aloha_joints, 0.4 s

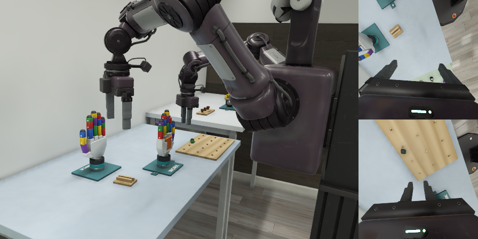R joints 127 31 -133 88 -69 32 71, 546 -226 144, 0 0 -100, -94 34 0, 27. L joints 160 43 -147 105 -81 43 -163, 444 311 270, 0 -1 -100, -91 41 0, 110. Torso joints 626. Base. Camera -104 860 466, 52 -82 -24, -84 -54 5
[2.798, 0.754, -2.562, 1.836, -1.409, 0.750, -2.850, 1.00, 2.218, 0.540, -2.324, 1.544, -1.199, 0.551, 1.244, 0.25, 0.626, 0.000, 0.000, 0.000]

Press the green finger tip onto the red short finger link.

[2.798, 0.754, -2.562, 1.836, -1.409, 0.750, -2.851, 1.00, 2.037, 0.684, -2.291, 1.426, -1.209, 0.410, 1.198, 0.25, 0.626, 0.000, 0.000, 0.000]
